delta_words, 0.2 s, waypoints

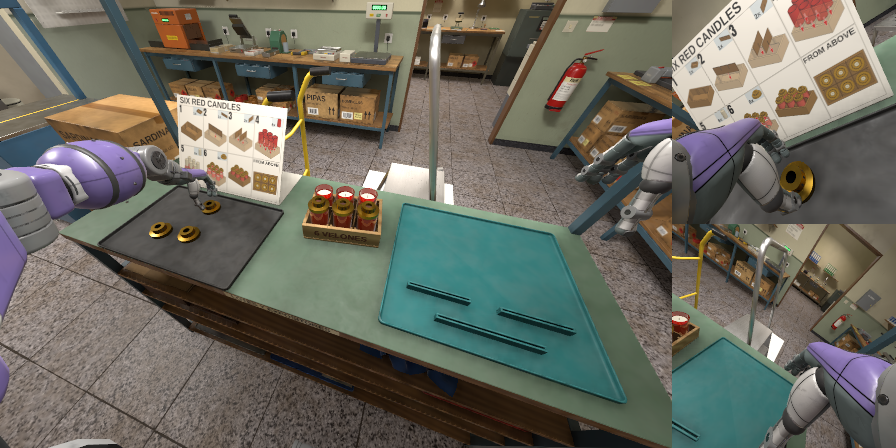R 380 202 248, 0 100 0, 33 0 94, 96, tips 15 -12 123, 21 106 124, 4 106 125, -13 107 122. L -415 464 562, 0 100 0, -7 0 -100, 51, tips 15 -14 125, 24 -80 126, 6 -79 125, -10 -40 66. Base. Camera 509, 0 72 70, 100 0 0

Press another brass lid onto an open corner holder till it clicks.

R right 0t500500500 L left 1 down 11 tipaway 0 close 1t500500500i500500500m500500500r500500499 B500500500
